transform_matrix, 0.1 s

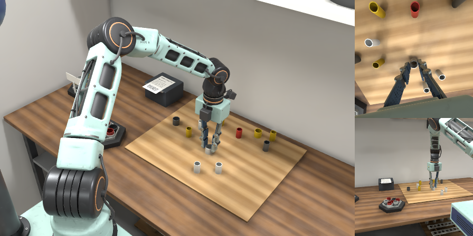R 575 35 49, 0 0 -100, 6 -100 0, 26. Base. Camera -261 -518 907, 61 51 -60, 65 -76 1
matrix: 0.998 0.064 -0.001 0.575 0.064 -0.998 0.002 0.035 -0.001 -0.002 -1.000 0.049; gripper: 0.026
base: 0.000 0.000 0.000

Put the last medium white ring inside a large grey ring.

matrix: 0.993 0.114 0.000 0.572 0.114 -0.993 0.002 0.045 0.000 -0.002 -1.000 0.079; gripper: 0.021
